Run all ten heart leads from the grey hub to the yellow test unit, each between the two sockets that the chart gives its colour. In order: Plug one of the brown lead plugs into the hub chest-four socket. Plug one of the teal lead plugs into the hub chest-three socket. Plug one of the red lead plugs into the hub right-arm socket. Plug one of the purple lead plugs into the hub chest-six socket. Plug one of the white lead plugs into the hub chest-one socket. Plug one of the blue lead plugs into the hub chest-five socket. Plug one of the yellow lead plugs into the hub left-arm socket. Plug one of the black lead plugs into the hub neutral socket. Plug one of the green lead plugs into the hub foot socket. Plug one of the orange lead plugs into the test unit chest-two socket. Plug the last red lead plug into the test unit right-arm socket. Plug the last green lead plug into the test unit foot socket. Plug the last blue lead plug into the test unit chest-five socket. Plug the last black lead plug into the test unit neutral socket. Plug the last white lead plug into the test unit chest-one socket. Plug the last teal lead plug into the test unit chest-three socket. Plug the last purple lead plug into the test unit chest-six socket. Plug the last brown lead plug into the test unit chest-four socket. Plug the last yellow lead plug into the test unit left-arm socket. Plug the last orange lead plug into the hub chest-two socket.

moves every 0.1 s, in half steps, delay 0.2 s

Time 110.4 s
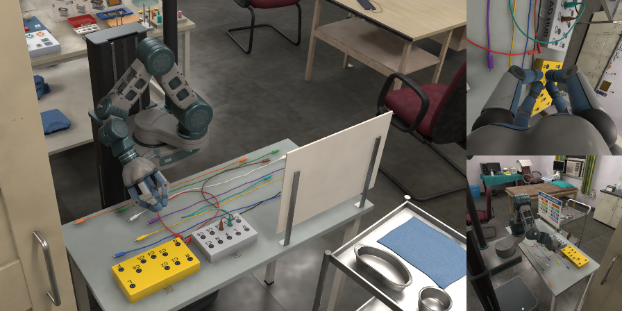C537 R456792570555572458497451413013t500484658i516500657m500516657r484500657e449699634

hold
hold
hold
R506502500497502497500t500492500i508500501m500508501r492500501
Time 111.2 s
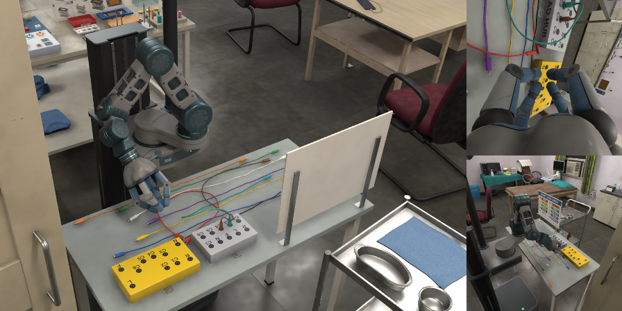C537 R458793570556570455495449414024t500478658i521500658m500521658r479500658e449699634

R508544499499502496500
R505522502
R503508501
hold
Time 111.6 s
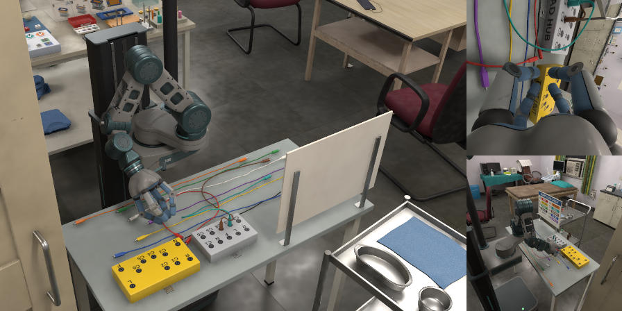C537 R461804570559564451490445417029t500476658i524500657m500524657r476500657e441704629

R500502500
hold
R500500500
hold
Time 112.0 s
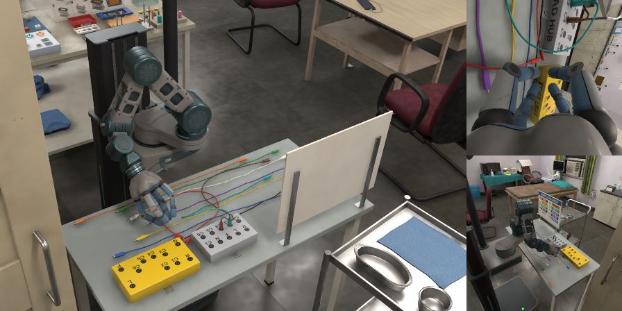C537 R462805570559565451490446417029t500476658i524500657m500524657r476500657e440705629

hold
hold
R513508495
R529520491501502497500
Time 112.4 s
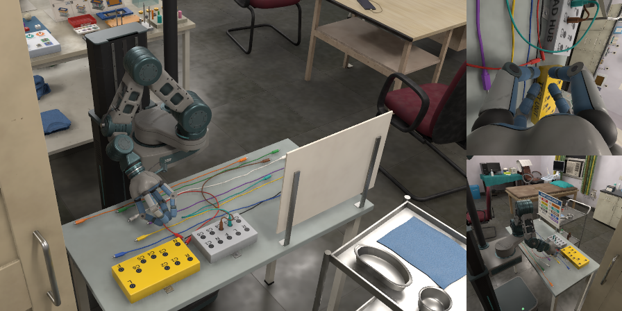C537 R462805570559565451490446417029t500476658i524500657m500524657r476500657e440705629

R542536488
R544544487500504500500
R532544490
R518536495
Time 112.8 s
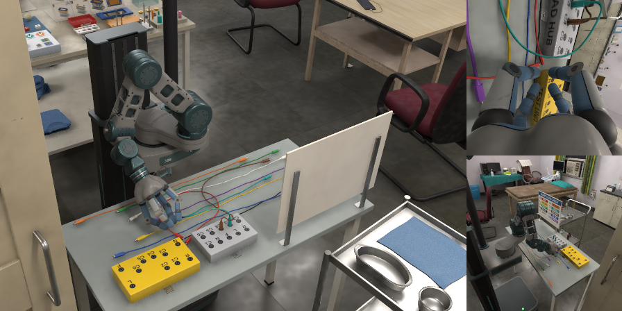C537 R467809568559564451489446416029t500476658i524500657m500524657r476500657e440707626

R506524498
R500512500t500505500i495500500m500495500r505500500
R500508500
R500506500t500506500m500495500r505500500
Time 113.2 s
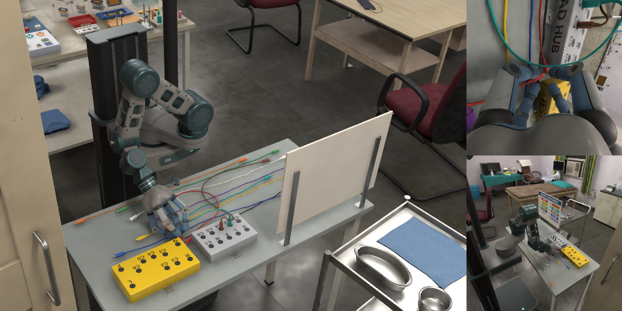C537 R471817566558564450488446417029t500476658i524500657m500524657r476500657e439712621

R500506500t500504500i495500500m500495500r505500500
Rt500503499i496500499m500496499r504500499
R500504500t500504498i495500498m500495498r506500498
Rt500505498i496500498m500496498
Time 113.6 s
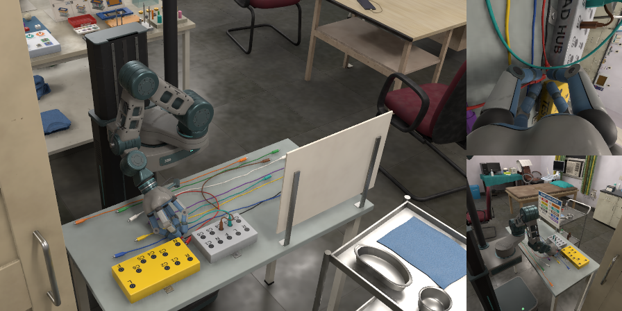C537 R471818567558564450488446417018t500482658i519500657m500519657r481500658e438713621

R500504500
R500506500
hold
R500506500
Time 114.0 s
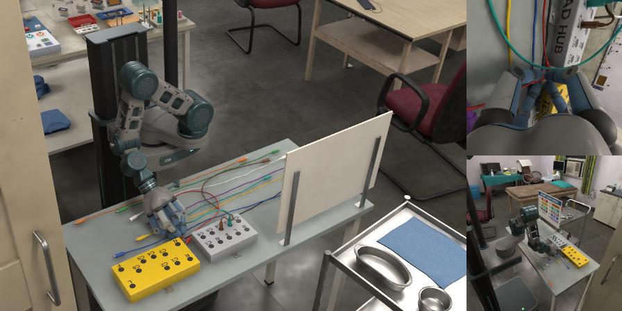C537 R471818566558564450488446417012t500483658i514500656m500514656r482500657e438713621

hold
hold
R500504500
R500502500
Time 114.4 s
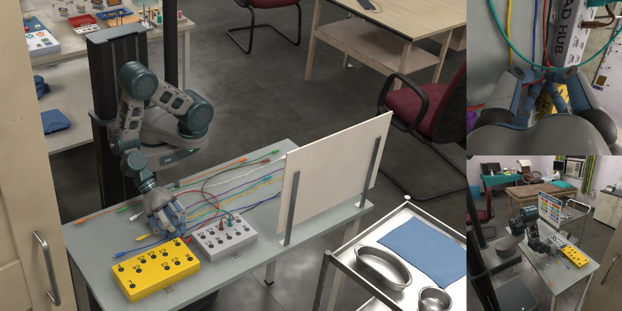C537 R471818566558564450488446417012t500483658i513500655m500514655r482500657e438713621

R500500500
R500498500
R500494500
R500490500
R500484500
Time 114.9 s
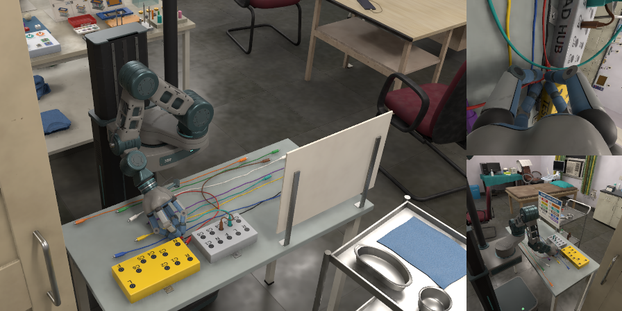C537 R471818567558564450488446417011t500483658i513500655m500514655r481500658e438713621

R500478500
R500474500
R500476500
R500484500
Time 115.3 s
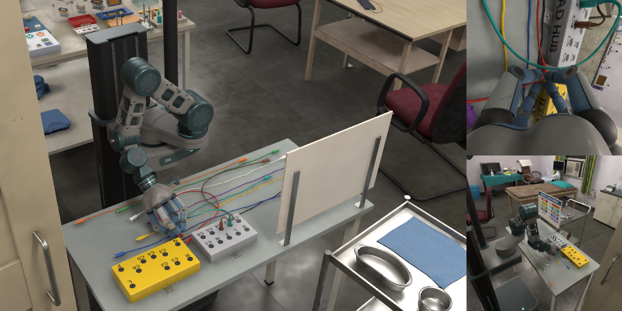C537 R471814567558564450488446417011t500483658i513500655m500514655r481500658e440710622

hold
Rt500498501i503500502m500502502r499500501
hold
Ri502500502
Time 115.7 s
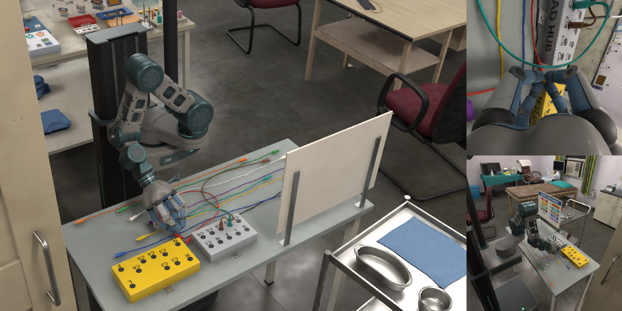C537 R471811567558564450488446417008t500487656i514500655m500514655r486500656e442708624

R494488502497504499500t500491501i509500501m500509501r491500501
R482466509497512497500t500491500
R468462517497516497500m500507500r493500500
R457478523500516500500
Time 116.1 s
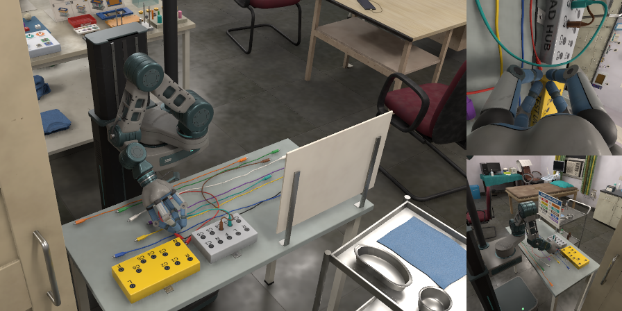C537 R470810567557563448486445417020t500480658i519500658m500519658r481500658e442707625

R462494519503512501500
R478500510503506501500
hold
hold
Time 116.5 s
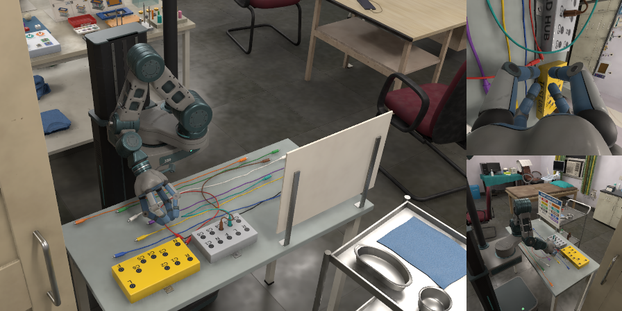C537 R463805571552563443477445419029t500476657i524500658m500524658r476500657e442703632

hold
R498500501
hold
hold
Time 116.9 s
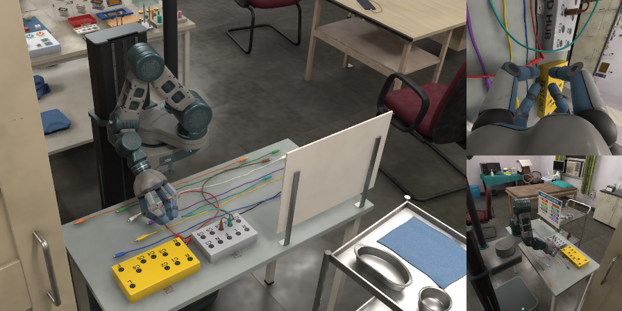C537 R462805571551564443477446419029t500476657i524500658m500524658r476500657e442703632

hold
hold
R514508492500498500500
R530520482502496499500
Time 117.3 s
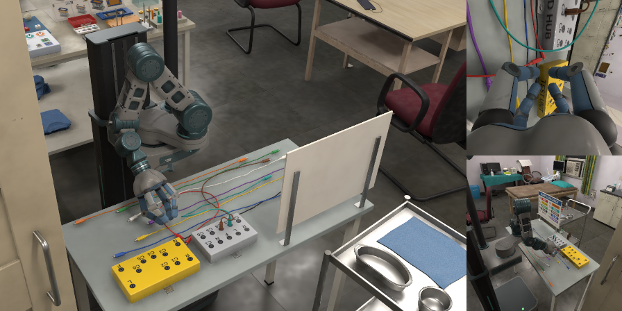C537 R462805571551564443477446419029t500476657i524500658m500524658r476500657e442703632

R542534475503492501500
R544542475501492502500
R534540483499494503500
R518536491
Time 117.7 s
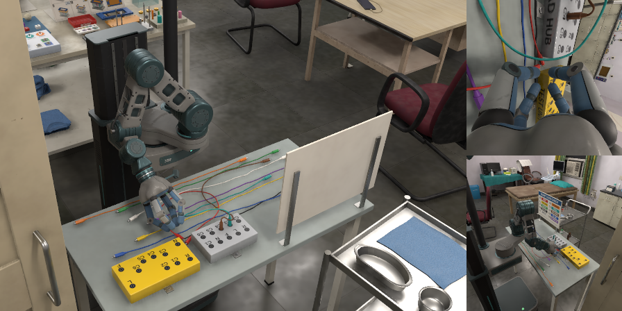C537 R469811567554564446481447418029t500476657i524500658m500524658r476500657e442706627

R506524498
R502514499t500504500i495500500m500496501r505500500
R502508499m500497501
Rt500504500i494500500m500496501r505500500
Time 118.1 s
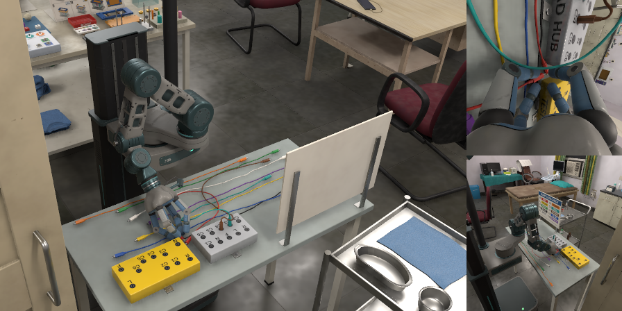C537 R472817565554565446483446418027t500476657i524500658m500522657r476500657e440711621

R499504498t500505500i495500500m500496500r505500500
R500504500t500501500i497500499m500497499r503500499
R500504500t500503499i495500498m500495498r506500498
R500506500t500503499i495500498m500495498
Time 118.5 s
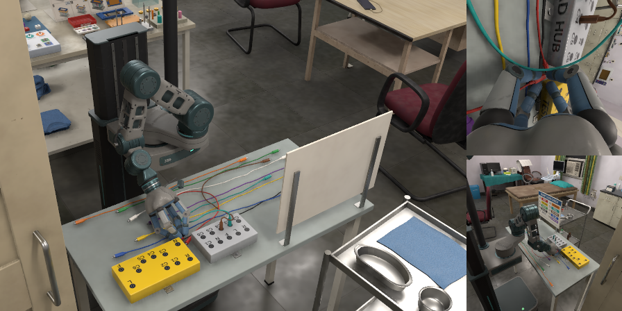C537 R472818565554565446483446418017t500481658i517500658m500517658r481500658e439712621

Rr506500498
R498506501t500503499
hold
hold
R500502500
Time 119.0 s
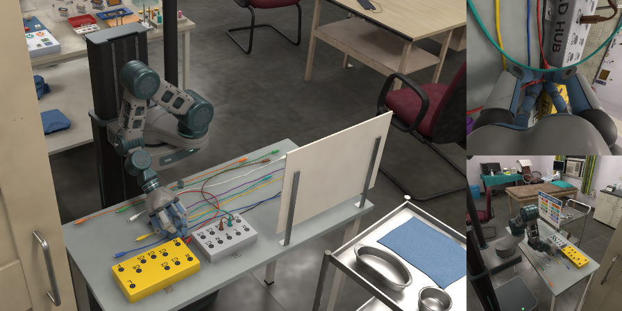C537 R472818565554564446483446418012t500482657i513500656m500513656r482500658e439712621

R500498500
R500492500
R500484500
hold
hold
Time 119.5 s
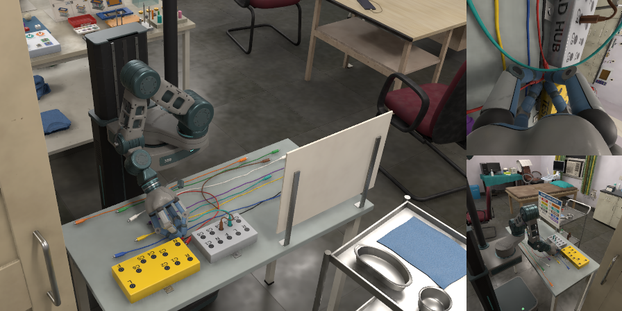C537 R472818565554565446483446418012t500481657i513500656m500513656r482500658e440711621

hold
R499474498501508502500
R500448496503518501500e553456542
R503432492505530502500e582444563
